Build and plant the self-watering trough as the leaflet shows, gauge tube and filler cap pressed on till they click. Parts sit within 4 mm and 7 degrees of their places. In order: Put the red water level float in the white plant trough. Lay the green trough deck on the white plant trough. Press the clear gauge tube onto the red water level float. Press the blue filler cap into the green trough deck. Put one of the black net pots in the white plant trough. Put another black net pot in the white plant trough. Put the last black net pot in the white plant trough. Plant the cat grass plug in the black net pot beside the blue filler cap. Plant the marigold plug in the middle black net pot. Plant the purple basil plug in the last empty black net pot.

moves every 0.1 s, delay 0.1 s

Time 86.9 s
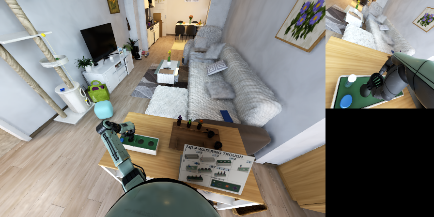C544 R433690371504600503569495572031t520521649i519589650m508553576r486551567e467654277

R497508497
R500503498500499501500
hold
hold
R501504499
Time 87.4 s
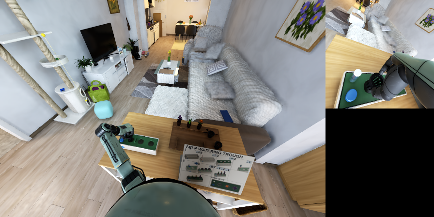C544 R432692371503600503568496573031t520521649i519589650m508553576r486551567e467655276

R502510499
R502518499
R501523499
R500523499500500501500
R500519498
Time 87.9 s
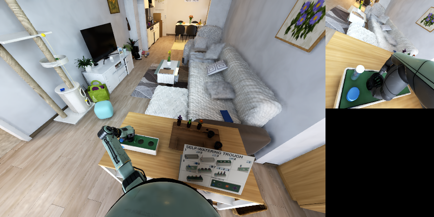C544 R432702371502600502568497573031t520521649i519589650m508553576r486551567e469655276

R500514498
R500509499
hold
hold
hold
R500501498t500507499i501494499
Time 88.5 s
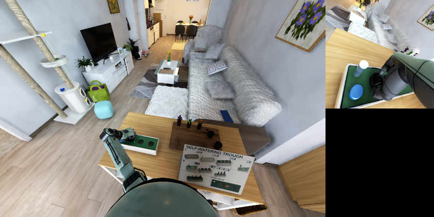C544 R432706371502600502568497573031t520521649i519589650m508553576r486551567e469656275

Rt499500500i500499500
R500501499t500499500i500501500
R500499499
R500494499t501500500i500501500
R502488499t500499500
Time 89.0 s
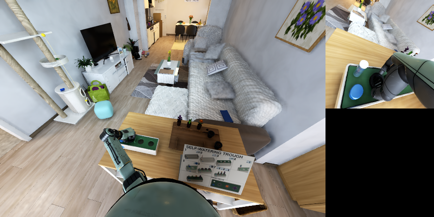C544 R432705371502600503568497573034t519519649i519592650m508553576r486551567e469656275

R510483499500501499500t500495500i500505500m500500501r500500501
R520482500500502499500t500491500i501510500m500499506r500498506
R533485502500504500500t500490500i500511500m500498509r500497508
R545488503500505500500t500495500i500506500m500499509r500498508
R551491504500504500500m500500507r500500506
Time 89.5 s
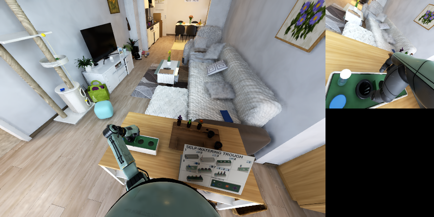C544 R446697372502600503572497569049t520509649i519603650m508551585r486548575e475658274

R552493504500504500500t500501500r500500504
R551494504500505499500m500501503
R551494504500505499500
R552495504500505499500r500500501
R552495504500505499500
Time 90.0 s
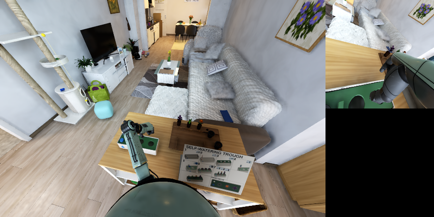C544 R472693375502600502577497563048t519510649i519603650m508553589r487548579e484661273

R552494505501505499500
R551494504501505499500
R551494503500505499500
R551494504500505499500
R551494505500505499500
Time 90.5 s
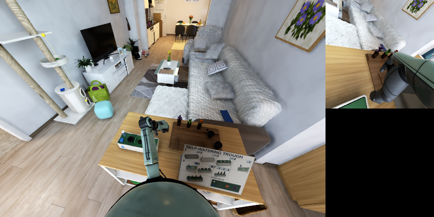C544 R501690378502600502583497556048t519510649i519603650m508553590r486548580e493662273

R552493504501505499500
R552493504501504499500
R551493504500504499500
R551493504500505500500
R552493504501505499500
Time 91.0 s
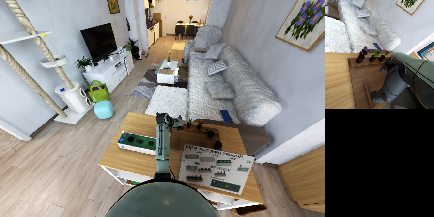C544 R530686382503600501587497549048t519510649i519603650m508553590r486548580e502661278

R551494504501505499500
R551495504500505499500
R552496503500505499500
R551496504501505499500
R551497504501505499500
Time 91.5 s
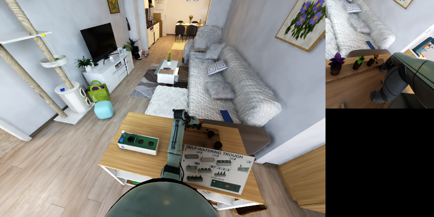C544 R562683385503600501592497539048t519510649i519603650m508553590r486548580e514656286

R552499504500505499500
R552502504500505500500
R551505504501504500500
R550509504501504499500
R549513504501505499500
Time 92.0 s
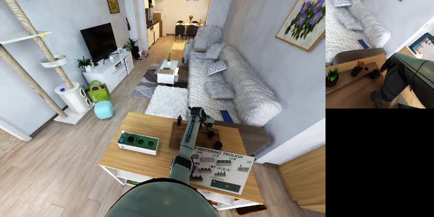C544 R588684388503600500595497532048t519510649i519603650m508553590r486548580e525649292

R544518503501505499500
R540523502501504499500
R530528501501504499500
R521530500501504499500
R512527499501503498500
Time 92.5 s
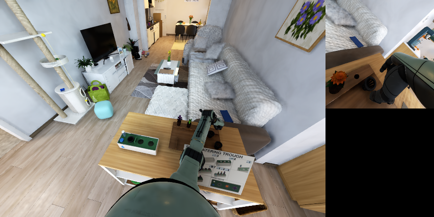C544 R610697390502600500597498524048t519510649i519603650m508553590r486548580e537640299

R504520498501502499500
R499512498501501499500
hold
hold
R498500497
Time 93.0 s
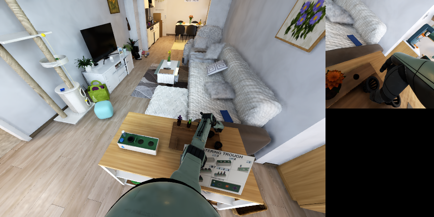C544 R613705391504600501598496521048t519510649i519603650m508553590r486548580e539637302

hold
hold
hold
R498499498
hold
hold
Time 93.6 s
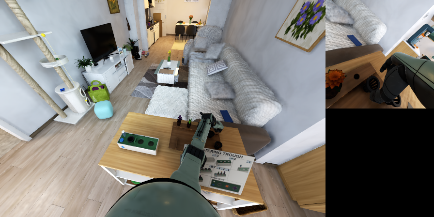C544 R613705391504600501598496521048t519510649i519603650m508553590r486548580e539637302

hold
R499503496
R499508496
R498513496
R498514496
R498511496
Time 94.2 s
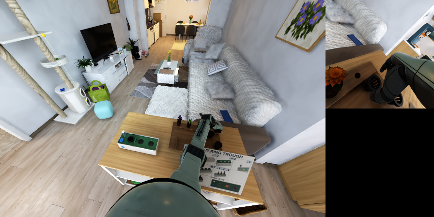C544 R613709391504600501598496521048t519510649i519603650m508553590r486548580e539636302

R499507496
hold
R498499495
hold
hold
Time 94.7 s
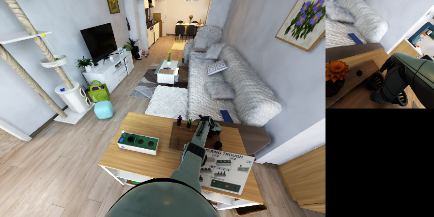C544 R612713391504600501598496521048t519510649i519603650m508553590r486548580e540635303

Rt500502500i500499500
R499499495t500505500i500496500
hold
Rt500505500i500496500
Rt500504500i500496500
Rt500504500i500495500
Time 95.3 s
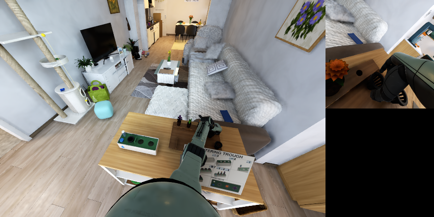C544 R613713390504600501598496521042t519515649i519599650m508553590r486548580e540635303

Rt500504500i500495500
Rt500504500i500495500
Rt500504500i500495500
Ri500498500
Ri501496499m500500499
R498497496t500508499i501491499m500500496r500500497
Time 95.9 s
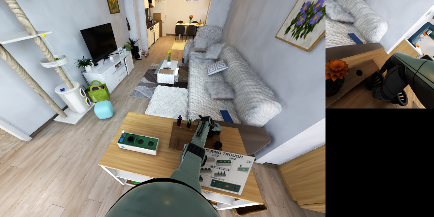C544 R613713390504600501598496521033t519520649i519592650m508553590r486548580e540635303

R498492496t501512498i502487498r500500496
R498486496m500500496
R496479496500499500500t501514498i501487498m500500496r500500496
R494473497500498500500t501513498m500500496
R491471497500497500500i501487498m500500496r500500497
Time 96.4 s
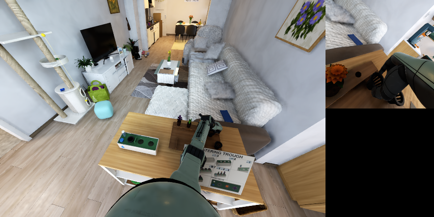C544 R612708390504600501597496522031t519522649i520590650m508553584r487548575e538638301

R483471496500497500500m500500496r500501497
R476472495499497501500
R468473494499496501500m500500497r500501497
R460475493500496500500m500501497r500501497
R454481492500496500500
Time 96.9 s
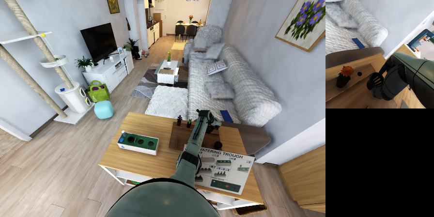C544 R601692389504600501596496528030t520522648i519590650m508553579r486549571e532645295

R450486492499495501500
R448491491499495501500m500500499r500502499
R448494491499496501500
R448497491499496501500
R448499492499495501500
